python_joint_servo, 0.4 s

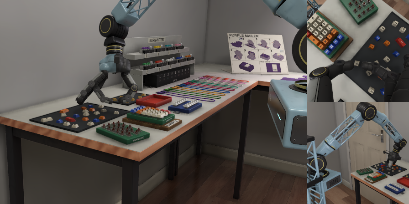R joints 36 47 15 92 4 59 -47, 675 -217 41, -16 34 -93, 93 37 -3, 18, tips 0 -22 158, 30 124 157, 0 19 160, -30 124 157. Torso joints 454. Camera 286 900 340, 21 -95 -24, -97 -23 4
arm.servo_j([0.626, 0.814, 0.268, 1.606, 0.068, 1.037, -0.827])
arm.gripper.move(0.018)
arm.move_thumb(0.000, -0.022, 0.158)
arm.move_index(0.030, 0.124, 0.157)
arm.move_middle(0.000, 0.019, 0.160)
arm.move_ring(-0.030, 0.124, 0.157)
torso.move(0.454)

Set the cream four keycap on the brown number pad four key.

arm.servo_j([0.645, 0.775, 0.244, 1.680, 0.193, 0.924, -0.656])
arm.gripper.move(0.017)
